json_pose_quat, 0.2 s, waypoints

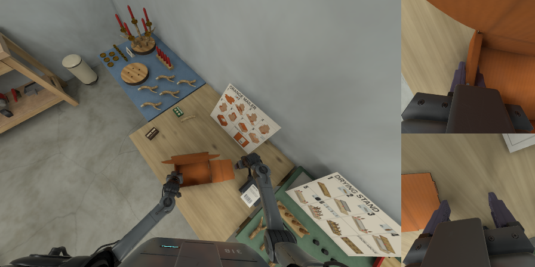R 358 -273 29, -1 -3 -100, 27 -96 2, 76. L 285 169 24, 44 8 -89, 18 -98 0, 14. Base. Camera 216 3 965, 36 2 -93, 6 -100 0
{"right": {"position": [0.358, -0.273, 0.029], "rotation": [0.012, 0.991, 0.137, -0.004], "gripper": 0.076}, "left": {"position": [0.285, 0.169, 0.024], "rotation": [0.021, -0.969, -0.090, -0.229], "gripper": 0.014}, "base": [0.000, 0.000, 0.000]}

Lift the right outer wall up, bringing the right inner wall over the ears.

{"right": {"position": [0.358, -0.273, 0.025]}, "left": {"position": [0.285, 0.169, 0.020], "rotation": [0.023, -0.966, -0.089, -0.240], "gripper": 0.011}}
